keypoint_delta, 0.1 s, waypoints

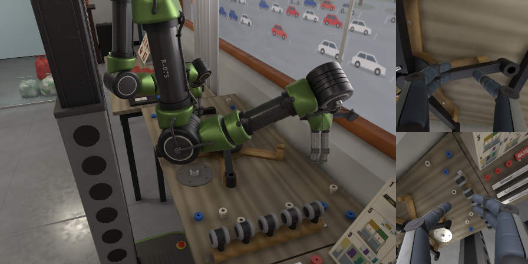R 302 448 652, 11 99 4, -20 6 -98, 40, tips 0 -29 145, 12 28 147, -12 28 146. L -31 615 1239, -2 100 -5, -33 4 94, 40, tips 0 29 145, 12 -28 147, -12 -28 146. Base. Camera 740, -2 50 86, 100 3 0

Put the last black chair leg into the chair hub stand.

R500500500498500497502500505t500500500i500501500m500500500 L502505611507500505508499496t500501500i500500500m500500500 B500499500
